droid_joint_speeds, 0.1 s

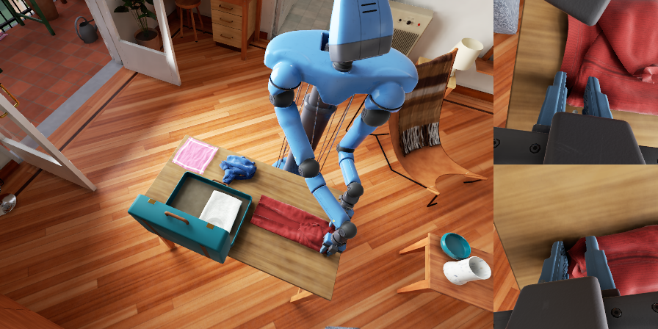R joints -40 52 36 -14 -83 51, 606 161 18, 22 -13 -97, -18 -98 9, 23. L joints 5 -16 127 16 -72 -17, 463 195 21, 63 -20 -75, -22 -97 7, 23. Torso joints 587. Base. Camera 1001 -205 1310, -52 -9 -85, -23 97 4

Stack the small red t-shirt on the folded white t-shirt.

[0.02, -0.07, 0.15, 0.00, -0.07, -0.04, 0.83, -0.05, -0.02, 0.02, -0.02, 0.04, 0.05, 0.83, 0.000, 0.000, 0.000, 0.00]
